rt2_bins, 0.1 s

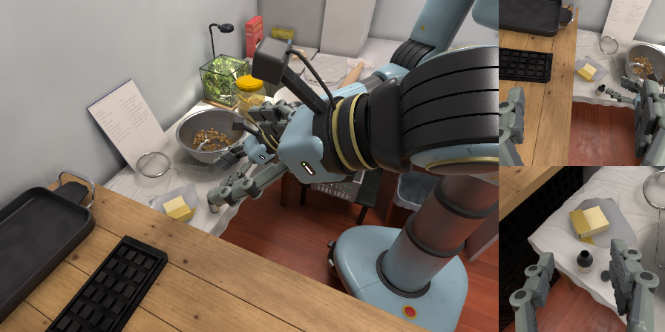R 606 -218 149, 80 -11 -59, -13 -99 0, 58. L 613 21 429, 53 -64 -56, -69 -71 16, 104. Camera 667 271 670, -18 -68 -71, -95 31 -5

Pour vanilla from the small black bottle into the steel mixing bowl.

0 128 129 122 128 128 128 112 128 128 121 128 128 128 0
